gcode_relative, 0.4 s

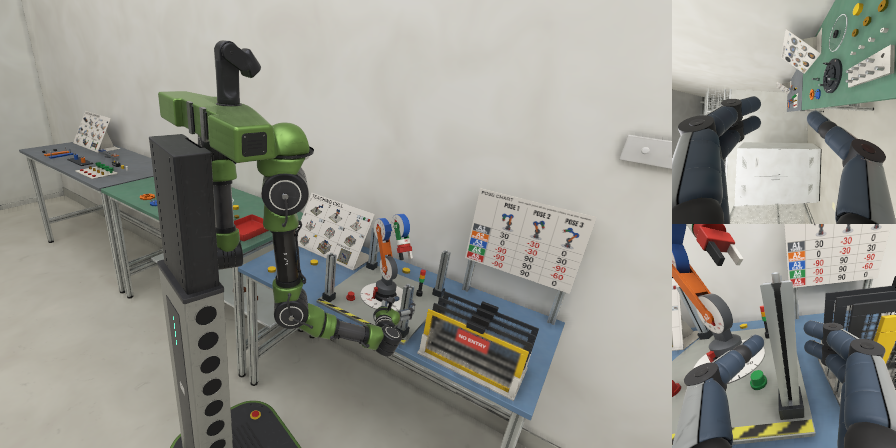R 570 -266 957, 97 25 -1, 25 -97 -1, 43, tips 0 -31 145, 12 29 147, -12 29 146. L 181 660 1176, 22 97 -7, -2 -7 -100, 49, tips 0 34 146, 12 -33 146, -12 -32 146. Base. Camera -440 -1098 1842, 57 71 -41, 80 -60 6

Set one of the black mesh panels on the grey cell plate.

T1 G91 G1 X-2.6 Y-51.4 Z25.0 A5.4 B15.5 C-8.6 S31.2
T1 M100 (thumb) 0.0 6.8 0.0
T1 M100 (index) 0.0 -7.6 0.1
T1 M100 (middle) 0.0 -6.8 0.0
T2 G91 G1 X-0.8 Y0.0 Z0.1 A0.0 B0.0 C0.0 S49.2
